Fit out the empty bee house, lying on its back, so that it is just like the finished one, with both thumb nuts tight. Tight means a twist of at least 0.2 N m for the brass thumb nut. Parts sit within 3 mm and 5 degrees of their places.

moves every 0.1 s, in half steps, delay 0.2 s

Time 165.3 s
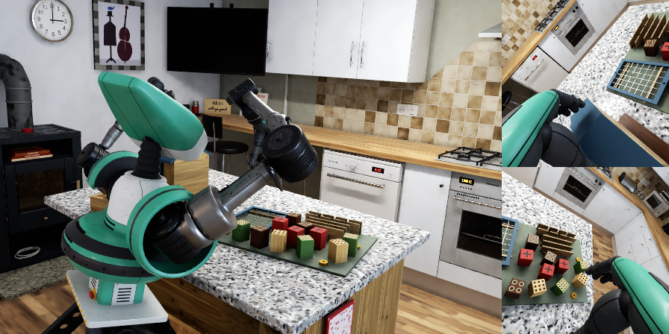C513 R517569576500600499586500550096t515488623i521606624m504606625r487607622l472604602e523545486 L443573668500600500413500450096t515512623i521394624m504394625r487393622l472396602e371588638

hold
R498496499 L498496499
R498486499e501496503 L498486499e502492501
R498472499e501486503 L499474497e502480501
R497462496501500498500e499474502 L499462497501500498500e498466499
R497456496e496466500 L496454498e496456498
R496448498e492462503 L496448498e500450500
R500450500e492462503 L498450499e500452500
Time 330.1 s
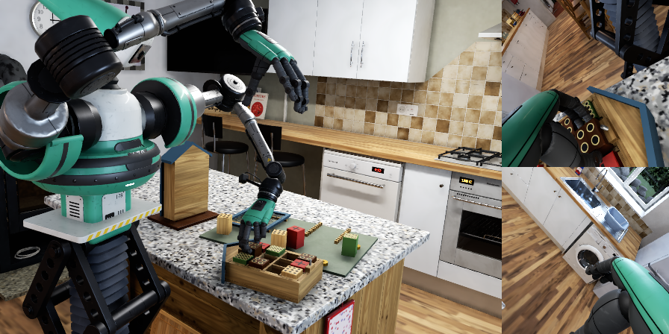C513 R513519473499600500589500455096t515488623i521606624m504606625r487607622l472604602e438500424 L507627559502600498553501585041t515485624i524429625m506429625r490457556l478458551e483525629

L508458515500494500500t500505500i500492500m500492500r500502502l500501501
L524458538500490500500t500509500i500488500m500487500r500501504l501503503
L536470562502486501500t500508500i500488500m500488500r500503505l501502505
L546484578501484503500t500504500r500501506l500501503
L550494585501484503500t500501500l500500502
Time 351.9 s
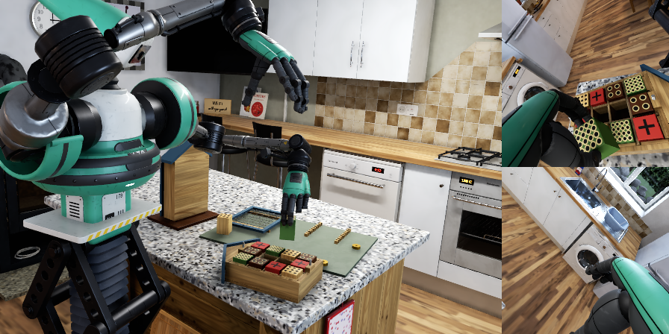C513 R513519473499600499589500455096t515488623i521606624m504606625r487607622l472604602e438500424 L531609562499600501523499597038t515483624i524430626m506430625r490458556l478458551e474560631

L496518449498530499500e541526467
L498530459498528499500
L498528472500520500500
L499514488
L499502497
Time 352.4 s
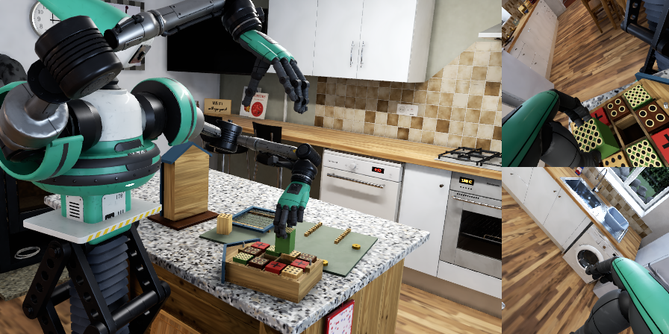C513 R513519473499600500589500455096t515488623i521606624m504606625r487607622l472604602e438500424 L529614549499600501548499587038t515483624i524430626m506430625r490458556l478458551e484564623

hold
hold
L498502499
L497506496499502502500
L497512496
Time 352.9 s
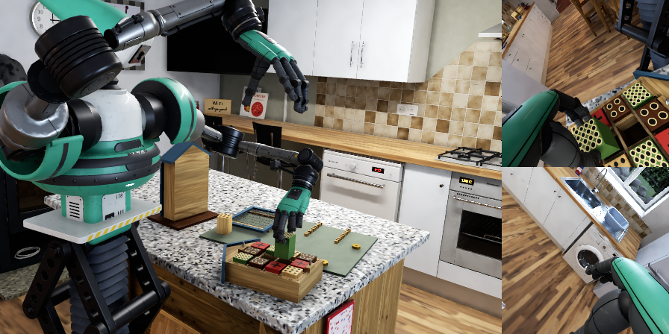C513 R513519473499600500589500455096t515488623i521606624m504606625r487607622l472604602e438500424 L529615548499600501550499587038t515483624i524430626m506430625r490458556l478458551e484565623

L499516497
L500518500
L500518500
L500520500
L500524500
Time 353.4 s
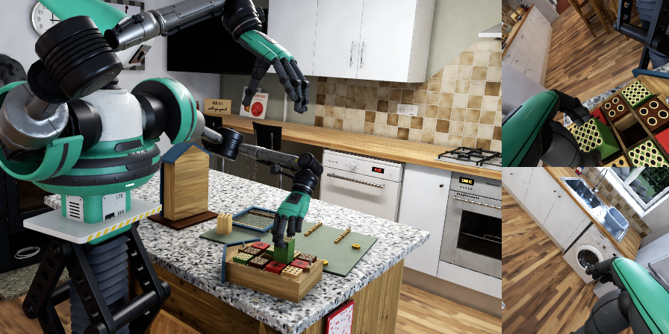C513 R513519473499600500589500455096t515488623i521606624m504606625r487607622l472604602e438500424 L529619547498600501551500586038t515483624i524430626m506430625r490458556l478458551e484567622

L500532500
L498540499
L498534499
hold
L500502500
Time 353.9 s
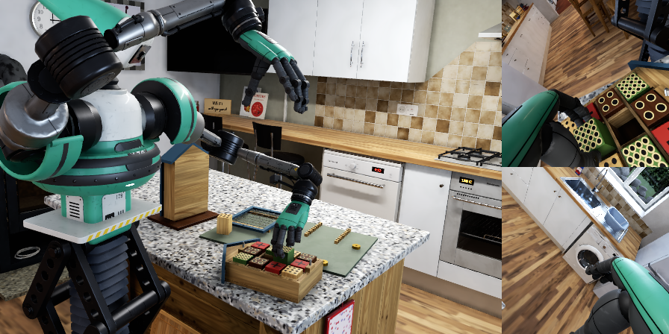C513 R513519473499600500589500455096t515488623i521606624m504606625r487607622l472604602e438500424 L529627547498600501551500586038t515483624i524430626m506430625r490458556l478458551e483570620

hold
Lt502482497m499509498
Lt501491499i500504499m500504499
L500498500t500501500i500499500m501500500
L500496500m500499500
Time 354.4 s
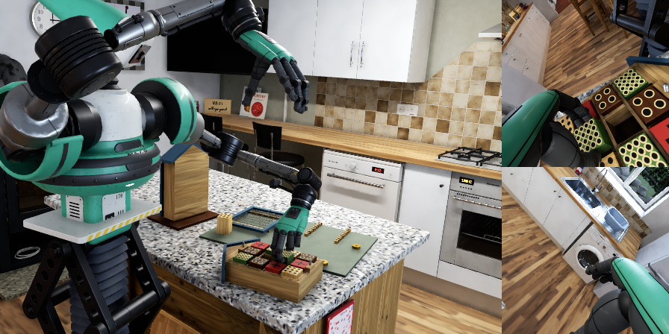C513 R513519473499600500589500455096t515488623i521606624m504606625r487607622l472604602e438500424 L529628547499600501551500586038t515483625i524430626m506430626r490458556l478458551e483570620

L500494500t500502500i500499500m500499500
L502480505500504500500t500501500i500498500m500498500
L506460514500508500500t500503500i500497500m500497500
L518454536500516500500t500507500i500490500m500490500r500502503l500501501
L535464561500522500500t500510500i500487500m500487500r500502506l501502505
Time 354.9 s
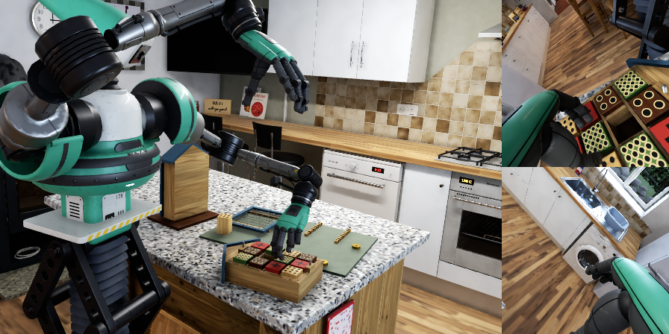C513 R513519473499600500589500455096t515488623i521606624m504606625r487607622l472604602e438500424 L529624549499600501553500585044t515486625i524427626m507427626r490458556l478458551e484568621

L544478584500526500500t500506500m500489499r500502506l500502504
L545490595500530500500t500502500m500495499r500500503l501501506
L541498598500530500500r500500502
L538502601502530501500r500500502l501501503
L530502603502530501500r500500502l500500502
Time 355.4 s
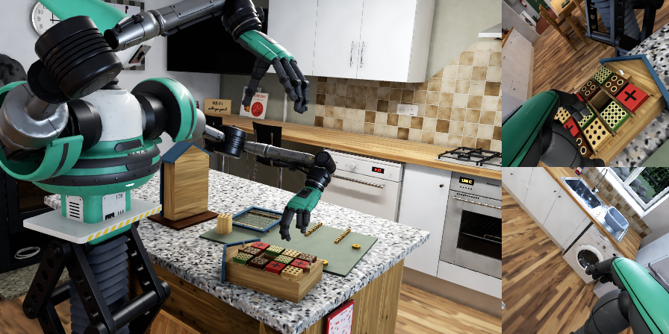C513 R513519473499600500589500455096t515488623i521606624m504606625r487607622l472604602e438500424 L540618570499600500572501570065t514494625i524414626m507414625r490460563l479460558e487564621

L522500606502530501500t501499500r500500502l500500501e512478499
L510500607503530499500r500500502
L497500607503530499500e498464517
L480502606503530499500e489454528
L463500602501530498500
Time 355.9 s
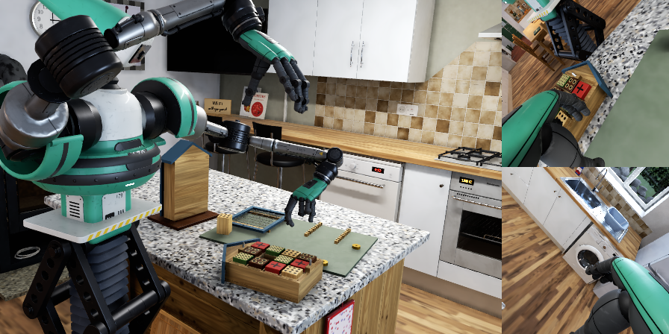C513 R513519473499600500589500455096t515488623i521606624m504606625r487607622l472604602e438500424 L544618597499600500588501548064t515493625i524414626m507414625r490460566l478461559e489558622

L445500594500530500500
L429500581502530501500
L419500565502530501500
L409498554500530500500
L403498544500530500500
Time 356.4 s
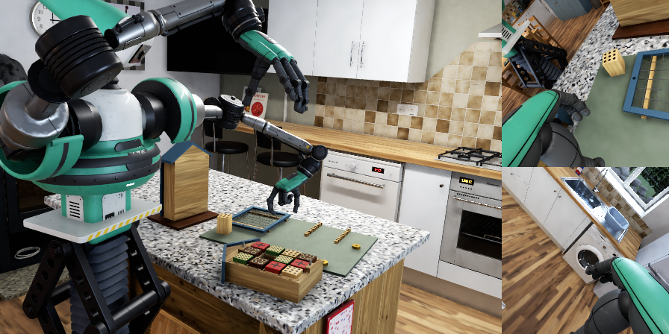C513 R513519473499600500589500455096t515488623i521606624m504606625r487607622l472604602e438500424 L529619621499600501598501522064t515493625i524414626m507414625r490460566l478461559e482534631

L397498537500528500500
L396498527499528502500
L394498522499530502500
L396500516499530502500
L401502512499528502500
